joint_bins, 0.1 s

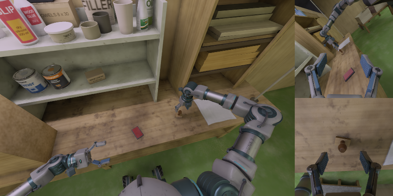R joints 118 63 -122 102 -82 78 -144, 481 -373 80, 0 -1 -100, 0 -100 1, 76. L joints 43 86 -64 135 -2 42 -159, 290 138 183, -1 -100 1, -71 0 -70, 80. Torso joints 304. Base. Head -14 51. Camera 107 -19 779, 60 -15 -78, -25 -97 0

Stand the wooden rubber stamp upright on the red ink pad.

127 127 128 127 128 127 128 202 128 128 128 128 128 128 128 212 128 128 128 128 128 128
